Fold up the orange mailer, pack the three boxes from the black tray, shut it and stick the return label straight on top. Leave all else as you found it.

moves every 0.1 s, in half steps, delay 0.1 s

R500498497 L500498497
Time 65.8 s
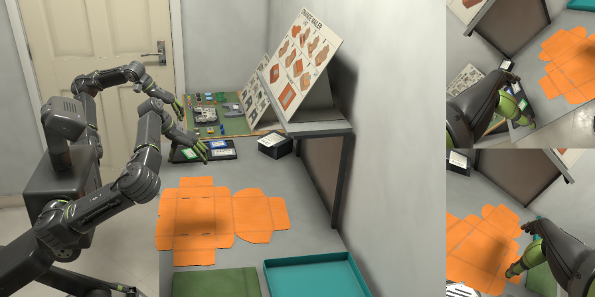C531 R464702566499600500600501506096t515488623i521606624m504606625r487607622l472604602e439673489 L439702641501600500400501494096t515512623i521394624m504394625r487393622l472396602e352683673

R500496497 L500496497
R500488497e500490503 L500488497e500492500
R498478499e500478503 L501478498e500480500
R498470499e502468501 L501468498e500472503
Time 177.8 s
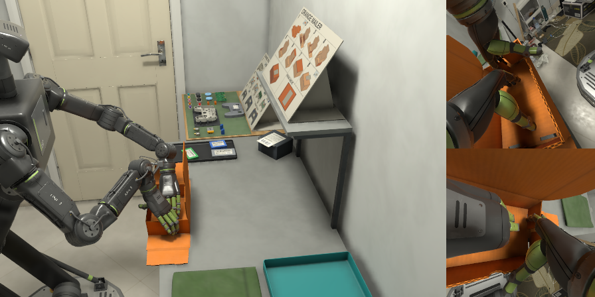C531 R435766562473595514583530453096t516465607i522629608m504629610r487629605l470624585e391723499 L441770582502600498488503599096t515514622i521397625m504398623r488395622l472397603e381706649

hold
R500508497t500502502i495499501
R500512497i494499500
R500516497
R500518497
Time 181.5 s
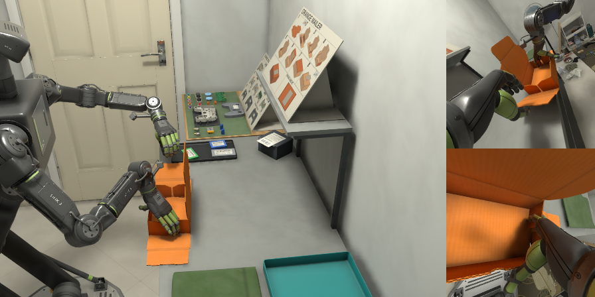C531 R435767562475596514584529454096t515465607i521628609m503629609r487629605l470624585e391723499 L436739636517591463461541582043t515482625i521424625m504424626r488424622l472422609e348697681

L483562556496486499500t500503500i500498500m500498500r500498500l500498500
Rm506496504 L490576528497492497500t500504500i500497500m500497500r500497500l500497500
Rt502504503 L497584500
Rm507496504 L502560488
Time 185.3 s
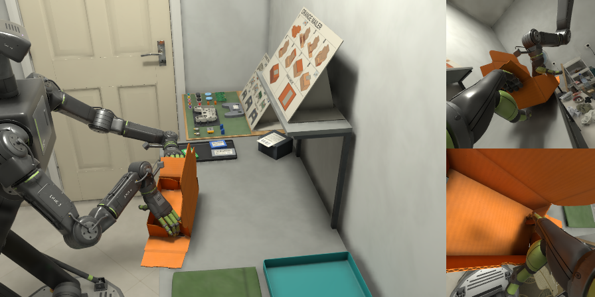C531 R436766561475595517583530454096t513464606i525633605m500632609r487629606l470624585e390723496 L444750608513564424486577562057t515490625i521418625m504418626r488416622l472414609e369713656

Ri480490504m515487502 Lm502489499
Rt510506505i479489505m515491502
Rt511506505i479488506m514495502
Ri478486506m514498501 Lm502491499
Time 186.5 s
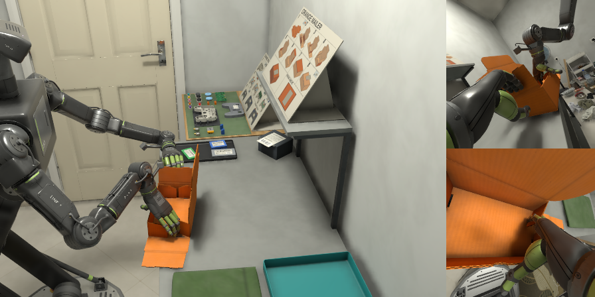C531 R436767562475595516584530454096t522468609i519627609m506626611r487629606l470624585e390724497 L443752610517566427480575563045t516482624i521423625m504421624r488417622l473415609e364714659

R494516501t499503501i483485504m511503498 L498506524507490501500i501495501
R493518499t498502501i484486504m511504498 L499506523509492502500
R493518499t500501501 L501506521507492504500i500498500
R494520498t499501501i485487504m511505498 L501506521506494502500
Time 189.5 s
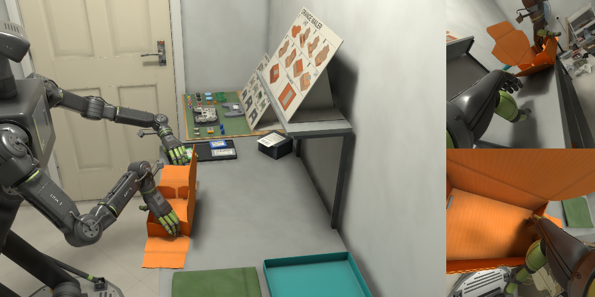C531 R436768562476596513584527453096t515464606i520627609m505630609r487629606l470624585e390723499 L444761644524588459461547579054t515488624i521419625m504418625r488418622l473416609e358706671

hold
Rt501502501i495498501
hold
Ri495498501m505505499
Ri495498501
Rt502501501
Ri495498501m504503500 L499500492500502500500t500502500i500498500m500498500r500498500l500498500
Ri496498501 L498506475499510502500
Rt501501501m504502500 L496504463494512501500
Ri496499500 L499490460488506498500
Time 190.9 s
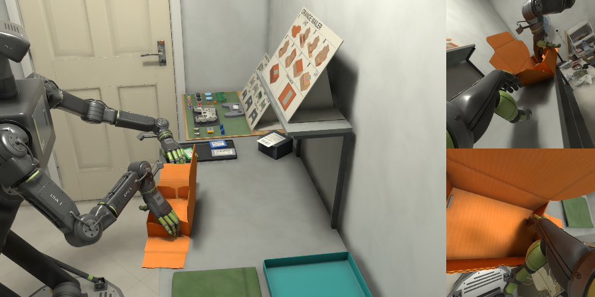C531 R436768562476596513584528453096t515464606i520628609m505631608r487629606l470624585e390724499 L443758633522583448467556575057t515489624i521417625m504417625r488416622l473414609e358709668

Rt500502502m502499502 L504480464483502496500e505506491
Ri497499501 L504480464484502497500
Rm502498503 L503482461483506499500m500499500
R495520493i497500500 L505484460483508499500
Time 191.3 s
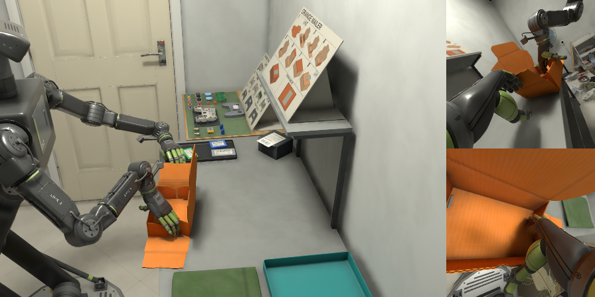C531 R436768562476596513584528453096t515464607i520628609m505631608r487629606l470624585e390723499 L443754625523574437469567568057t515490624i521417625m504418625r488416622l473414609e359711666

Rm502497503 L507486459483508499500
L507488459481508498500
Rm502496504 L507494459478510495500
Rt501502501 L509498458477512494500
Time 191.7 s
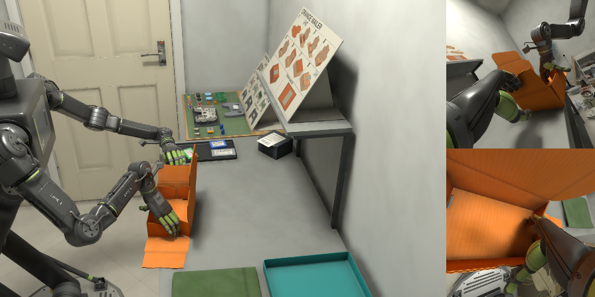C531 R436768562476596513584527453096t515464607i520628609m505631608r487629606l470624585e390723499 L445750616520565426474576559057t515490624i521418625m504417625r488416622l473414609e363713660

Ri498500500m501495504 L508498465481510495500
hold
Rm501495504 Li500498500
R494520495 L500500497
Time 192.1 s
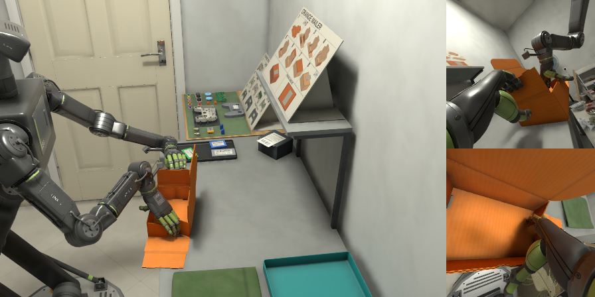C531 R436768562476596513584527453096t515464606i521628609m504631608r487629606l470624585e390723499 L446750609517553417480584550057t515490624i521418625m504417625r488416622l473414609e371714651

Ri498501499m501494504
Rm501494505 Li500498500
Li500497500
Rm501493505
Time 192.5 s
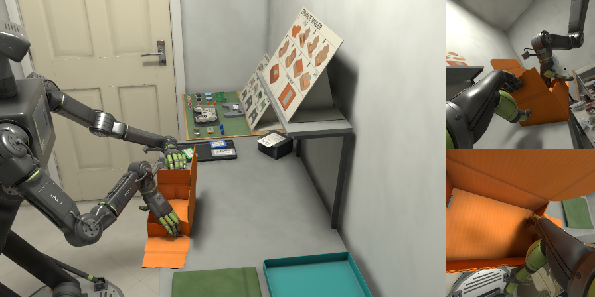C531 R436768562476596513584527453096t515464606i521628609m504631608r487629606l470624585e390723499 L446750609517554417480584550057t515490624i521418625m504417625r488416622l473414609e371714651

hold
hold
Rm501492506 L501500480508508499500m500499500
L501500464518516500500t500501500i501496500r500499500l500499500
L503500458521518499500i501497501
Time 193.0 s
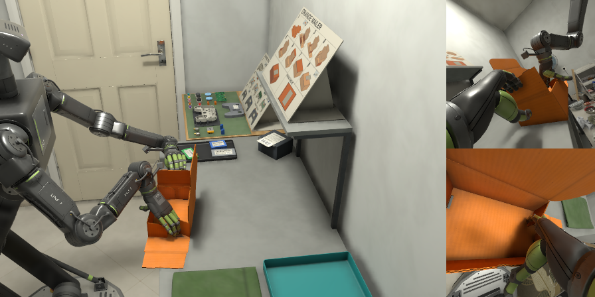C531 R436768562476596513584527453096t515464606i521628609m504630609r487629606l470624585e390723499 L445750608515556418482583553058t515490624i521416625m504417625r488416622l473414609e371714651

Rt502502502i499501499m501491506 L503500461521516499500i501498501l500501500
L504502470516514503500l500501500
L505504481512512505500t500499500i500502500m500501500r500501500l500501500
Rm501491506 L507506485511512506500t500495500i500500499
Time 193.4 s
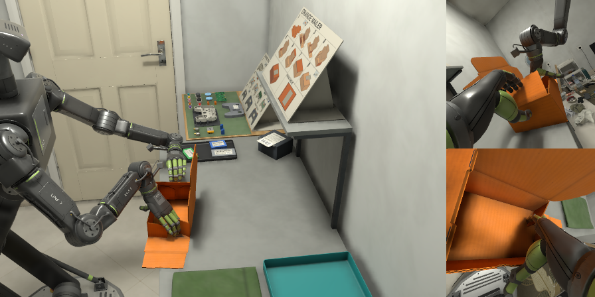C531 R436768562476596513584527453096t515465607i521628609m504630609r487629606l470624585e391723499 L446751601505567426489574566060t515490624i521415626m504416625r488416622l473414609e376711649

Rt501502501m501490506 L507506485512512507500t501490500i500502500m500502500r500502500l500501500
Ri498502499 L507508488519510502500t501483499i499506500m500504500
L508510491525508495500t501487499m500504500r500502500l500502500
L509508489528506492500t500496499i500503499r500506500l500506500
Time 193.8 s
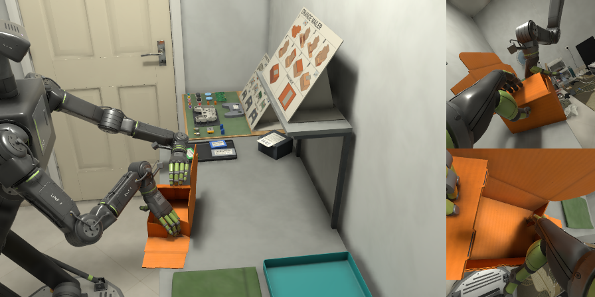C531 R436768562476596512584527453096t515464607i521628609m504630609r487629606l470624585e391723499 L447753599496574433492567574050t516482624i521417626m504418625r488417622l473415609e382707645

Rm501490506 L507508488529506493500l499504500e503486515
L507510488528506494500t498501500i500499500l500503500e508484512
Ri498500499m501489506 L506512489528506494500t498503501i500502501m500503501r500501500
L506514492529506496500t498498500i500502500m500500501r500502500l500503500
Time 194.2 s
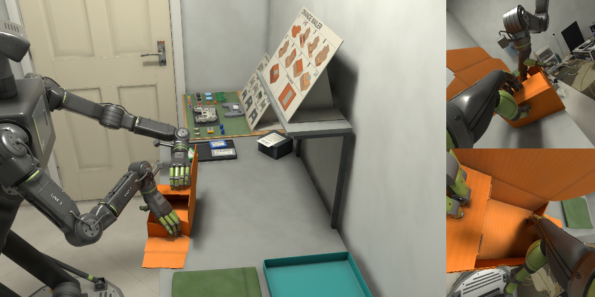C531 R436768562476596513584527453096t515464606i521629608m504630609r487629606l470624585e391723499 L448755598497586450500550586045t517480624i521420625m504420624r488423622l472420609e383704648

L506514492529506496500t499494499i500504499
Rt500503502m500489507 L504514493531504497500
L501512493533502498500i500501500
Ri499500500 L499510492533500498500t500499500
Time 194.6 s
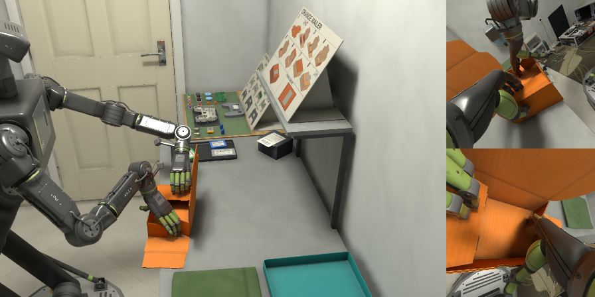C531 R436768562476596513584527453096t515464606i521629608m504630609r487629606l470624585e391723499 L450758597498595470505530595042t516479624i521423625m505420625r488424622l472423609e385701649

L499512492533500498500i500500501
Rm500488507 L499512492530500499500i500501500
L499512492530500499500t499503501i500499500m500505500r500501500l500501500
L501510496524500499500
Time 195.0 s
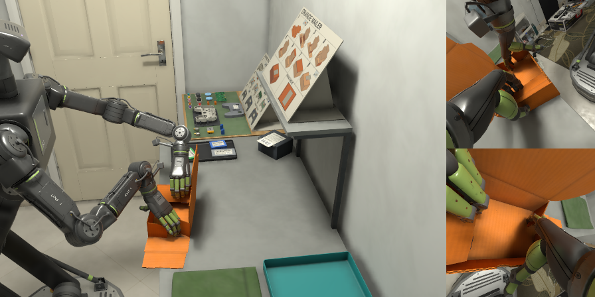C531 R436768562476596512584527453096t515464606i521628608m504629609r487629606l470624585e391723499 L450760597500600493505507600042t516479624i521423625m504420625r488424622l472423609e387698649

L500506500516500500500t500501500i500500501m499500500r500502500l500502500
L499504504511500499500t500492499i500504500m499500500
Ri499500500 L501504506511500499500
L501504508506500499500i500504499r500502500l500501500e502492504
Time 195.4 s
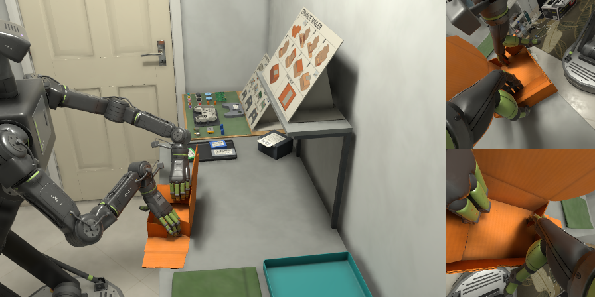C531 R436768562476596512584527453096t515464606i521628608m504629609r487629606l470624585e391723499 L450761597500600507505493600042t515480624i521423626m504422625r488426622l472425609e389697648

Rm500488506 L501500508494500501500t500496499i500505499m500503499r500503500l500502500e496496507
L500498513480498502500r500502499
Ri499500500 L501498514470498501500t500497500i500504500r500502499l500502500
Rt501504503i499500501 L501500511470500501500
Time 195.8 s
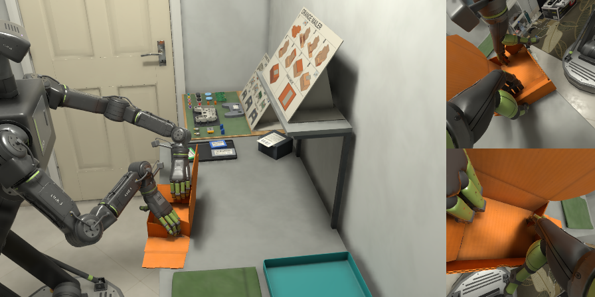C531 R436768562476596512584527453096t515464606i521628608m504629609r487629606l470624585e391723499 L450762599500600505505495600034t515474623i521425625m504424625r488427622l472426609e388696649

L500498510473500501500i500504500r500501500
L501498508476500501500t500498500i500505500m500502501l500502500
Rm500488506 L500500497507500501500m500502500
Ri499499500 Lt500498499i500505499m500503500l500502500
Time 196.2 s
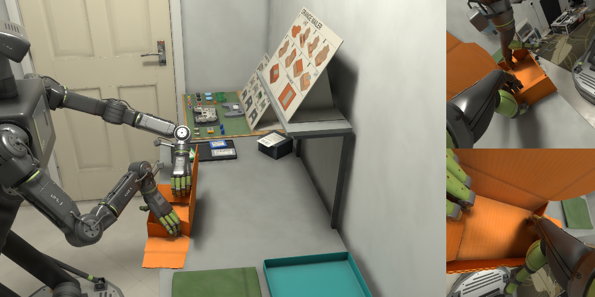C531 R436768562476596512584527453096t515464607i521629609m504629609r487629606l470624585e391723499 L450761600499598482505518598031t515471623i521426625m504425625r488427622l473428609e386700649

Rm500487506 Lt500498499i500505499m500503499l500502500
Rt501504503 Lt500497499m500502500r500501500
Lt500498500
Rt501505503 Lt500498500
